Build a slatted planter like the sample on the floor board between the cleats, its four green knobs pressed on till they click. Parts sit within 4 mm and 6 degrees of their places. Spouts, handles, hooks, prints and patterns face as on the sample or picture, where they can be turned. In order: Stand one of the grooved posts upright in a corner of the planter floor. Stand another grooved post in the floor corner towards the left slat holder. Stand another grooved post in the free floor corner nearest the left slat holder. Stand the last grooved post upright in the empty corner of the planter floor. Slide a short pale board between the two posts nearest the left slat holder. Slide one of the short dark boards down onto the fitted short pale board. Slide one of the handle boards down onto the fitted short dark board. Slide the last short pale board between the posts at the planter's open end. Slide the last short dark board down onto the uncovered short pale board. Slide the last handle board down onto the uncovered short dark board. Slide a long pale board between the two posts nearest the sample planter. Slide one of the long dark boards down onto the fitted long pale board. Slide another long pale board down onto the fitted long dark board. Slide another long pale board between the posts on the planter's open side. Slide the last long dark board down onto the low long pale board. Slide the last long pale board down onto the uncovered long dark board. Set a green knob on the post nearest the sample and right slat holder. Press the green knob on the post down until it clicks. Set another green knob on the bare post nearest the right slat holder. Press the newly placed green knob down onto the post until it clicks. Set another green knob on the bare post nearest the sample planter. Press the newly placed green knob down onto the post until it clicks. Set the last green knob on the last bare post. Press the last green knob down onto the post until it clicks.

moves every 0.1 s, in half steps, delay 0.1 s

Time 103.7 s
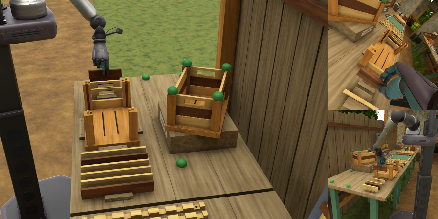C531 R432695681498600509518509402005t515537624i523557625m505557625r490541557l478541552e368579727

R514436410513500502500m500490495r500501499l500501499
R517456398513498502500
R519474391511500501500
R515488402508500501500
R512494423506500500500
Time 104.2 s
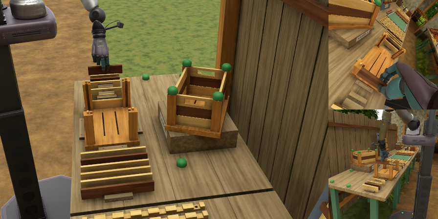C531 R435686662497598517518518403005t515537624i523557625m506557625r490542556l478542551e392561719

R506498452
R502498475
hold
hold
hold
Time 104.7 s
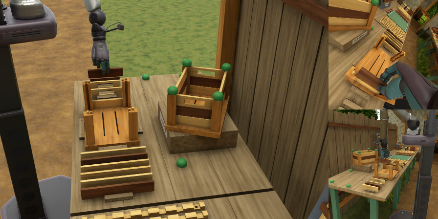C531 R436686657497598518519519404005t515537624i523557625m506557625r490542556l478542551e400558714

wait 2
R499504498
R498508501500498500500
R498514501
R498518501502496499500t501519492r500501500
R499520498
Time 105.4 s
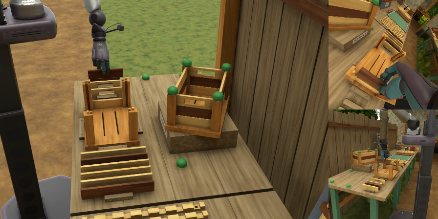C531 R436688657497598518520518404005t515537624i523557625m506557625r490542556l478542551e401560714

R499522496
R501520492
R499520490497500500500
R497520497486500499500
R495518507475500495500
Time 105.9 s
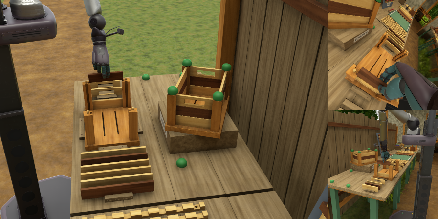C531 R436692656497598518521518404005t515537624i523557625m506557625r490543556l478542551e404564715

R495514512469498492500
R496508514472498492500
R500504506482500495500
R501502502490500498500
hold
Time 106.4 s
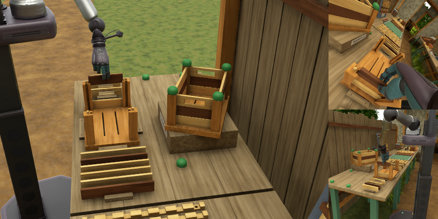C531 R436695658500600501521500402005t515537624i523557625m506556625r490543556l478542551e379583727

hold
hold
R497506497
R499518496
R499538496
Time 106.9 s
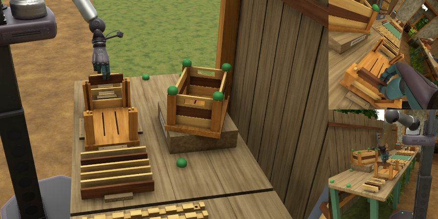C531 R436695658500600500521499402005t515537624i523557625m506556625r490543556l478542551e379584727

R499556496499500498500
R497570497
R497576497
R497572497499500498500
R500564497
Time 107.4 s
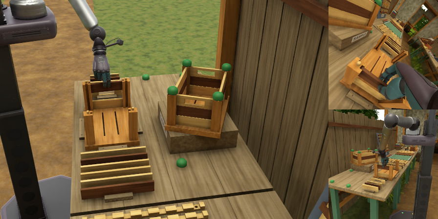C531 R436708658501600499521498402005t515537624i523557625m506556625r490543556l478542551e380596727

R499548498
R497532497t501514495i499492497m500492496
R497516497t500505499i500497499m500497499
R500506497500500500500t500499500i500501500m500501500
Rt500497500i500504500m499503500
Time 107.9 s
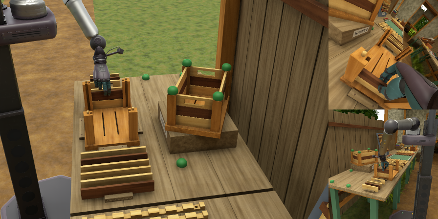C531 R436716658502600498521498402006t515536624i524557625m506556625r490543556l478542551e380603726

Rm500504500
Rt500498500
Rm500503500r500499502l500499501
Ri500501500r500497503l500498504
Rt500499500m500501500r500498506l501497504
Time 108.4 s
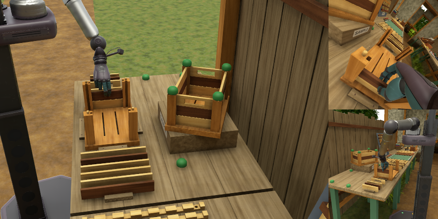C531 R436716658501600498521498402013t515533624i524561625m506561625r490542557l478541551e380603726

Rr500499504l501499505
Rr500500503
Rr500500502l500500502
Rr500500502l500500502
Rr500500502
Rr500500502l500500502
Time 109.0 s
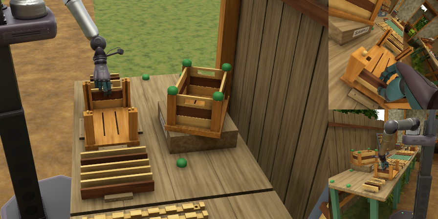C531 R436716658502600498521498402015t515532624i524561625m506562625r490541564l478539558e380603726

R499496498t500497500i500503500m500503500r500500502
R499488498r500500502
R498474501t500497500l501500501
R497456505
R494448521
R490448540501502502500
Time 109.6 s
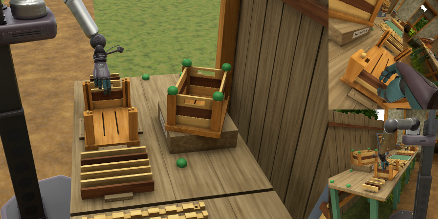C531 R436712658502600498521498402021t515529624i524564625m506565625r490541566l479539560e378598727

R486460563
R485474577
R483494587501502502500
R482512595
R482532598503502500500
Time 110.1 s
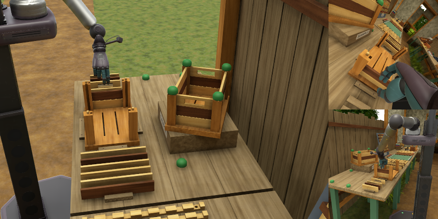C531 R433706673501600499520498402021t515529624i524564625m506565625r490541566l479539560e365595728

R482550595503502500500
R483560584
R485564571501502502500
R488556553501502502500
R492544536
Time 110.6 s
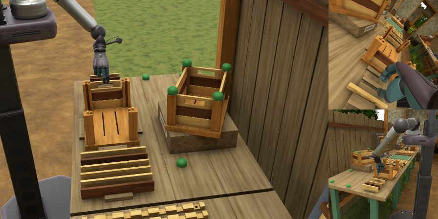C531 R430716691501600499519499402021t515529624i524564625m506565625r490541566l479539560e359604727

R496528520
hold
hold
R499500498
hold
